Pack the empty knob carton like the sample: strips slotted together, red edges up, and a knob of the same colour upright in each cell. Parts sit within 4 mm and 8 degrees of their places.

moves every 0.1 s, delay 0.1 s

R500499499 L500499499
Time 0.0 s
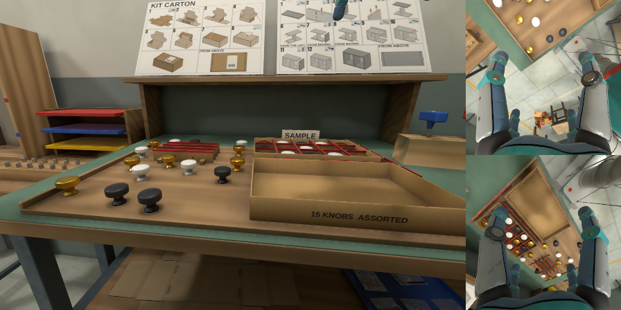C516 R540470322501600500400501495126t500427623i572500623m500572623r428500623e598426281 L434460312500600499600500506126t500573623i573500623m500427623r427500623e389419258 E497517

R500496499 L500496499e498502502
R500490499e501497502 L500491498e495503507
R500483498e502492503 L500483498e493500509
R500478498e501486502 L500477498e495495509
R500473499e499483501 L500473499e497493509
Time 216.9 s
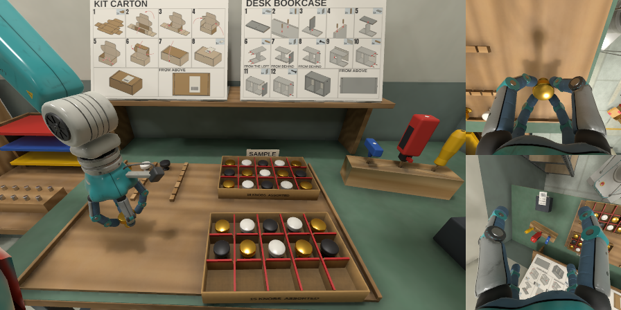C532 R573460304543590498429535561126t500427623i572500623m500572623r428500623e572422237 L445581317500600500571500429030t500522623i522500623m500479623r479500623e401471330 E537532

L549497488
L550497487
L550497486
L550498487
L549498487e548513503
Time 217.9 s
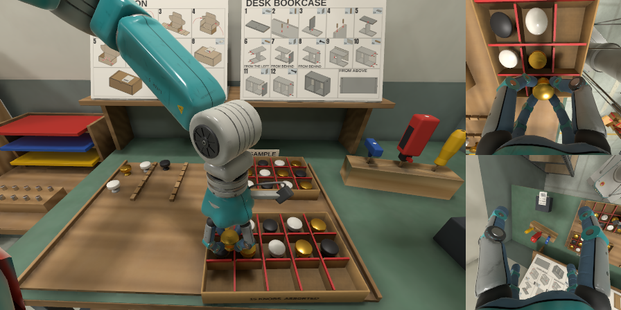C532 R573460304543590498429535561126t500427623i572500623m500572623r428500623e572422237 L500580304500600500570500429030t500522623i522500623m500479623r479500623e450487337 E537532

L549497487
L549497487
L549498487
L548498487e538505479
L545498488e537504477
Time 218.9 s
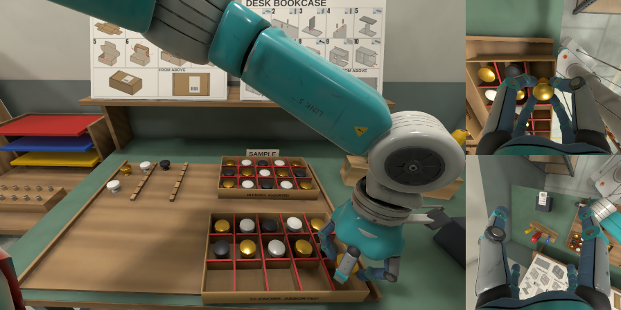C532 R573460304543590498429535561126t500427623i572500623m500572623r428500623e572422237 L546580293500600500570499429030t500522623i522500623m500479623r479500623e486494319 E537532

L500502499
hold
hold
hold
L500506503501499500500
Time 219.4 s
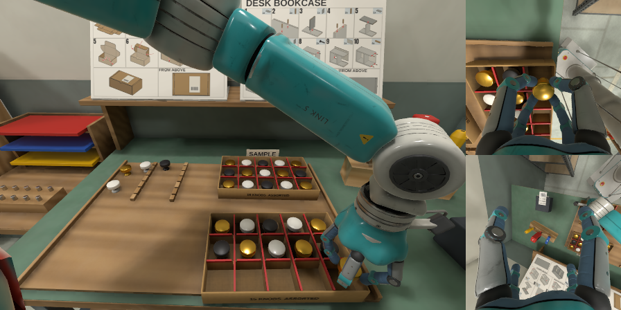C532 R573460304543590498429535561126t500427623i572500623m500572623r428500623e572422237 L547582292501600500570499429029t500522623i522500623m500479622r479500623e487496318 E537532

L501513506
L501516504
L501514502
L500509500500500500500
L499504500t500495498i495500498m500507497r504500498
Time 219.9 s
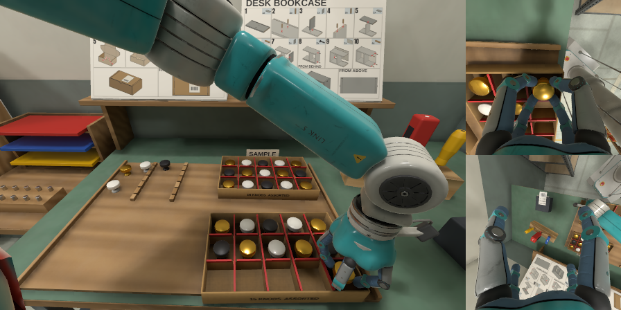C532 R573460304543590498429535561126t500427623i572500623m500572623r428500623e572422236 L547589294500600500571500430029t500522623i522500623m500479622r479500623e488500315 E537532

L499500499t500498499i498500499m500502499r502500499
L499497499t500501500i501500500m500499500r499500500
Lt500502500i502500500m500498500r498500500
hold
Lt500501500
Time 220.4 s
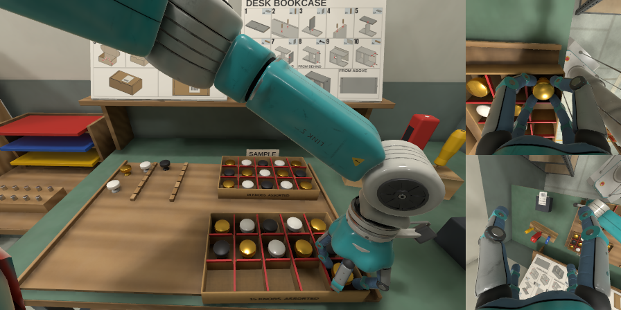C532 R573460304543590498429535561126t500427623i572500623m500572623r428500623e572422237 L547590294500600500571500430033t500524623i523500623m500477623r477500623e488500315 E537532

Lm500499500r498500500
L500497500i501500500
L500491500m500499500
L499485500
L494484503
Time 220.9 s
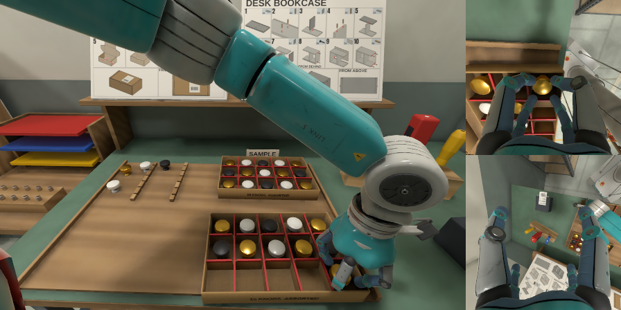C532 R573460304543590498429535561126t500427623i572500623m500572623r428500623e572422237 L547587295500600500571500430034t500524623i524500623m500476623r475500623e488499315 E537532

L488487507t500501500m500499500
L479492513
L471496519
L463498525
L458499529t500501500i501500500m500499500r499500500
